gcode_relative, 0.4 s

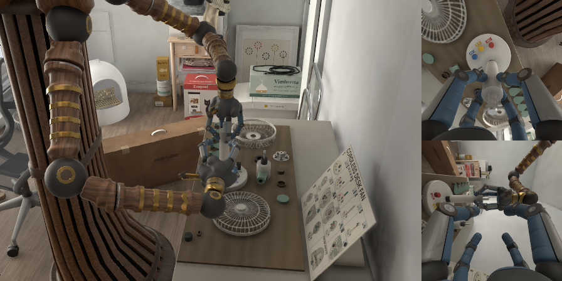R 525 -184 1057, 0 100 0, 71 0 70, 80, tips 0 -50 179, 50 0 179, 0 50 178, -50 0 179. L 524 62 980, 0 0 -100, -96 -28 0, 35, tips 0 28 177, 27 0 178, 0 -27 178, -28 0 178. Base. Camera 623 -1470 1886, -9 85 -52, 99 10 0

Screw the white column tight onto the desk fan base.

T1 G91 G1 X0.0 Y0.0 Z0.0 A0.0 B0.0 C0.0 S79.8
T2 G91 G1 X0.4 Y0.1 Z-6.3 A0.0 B0.0 C0.0 S20.0
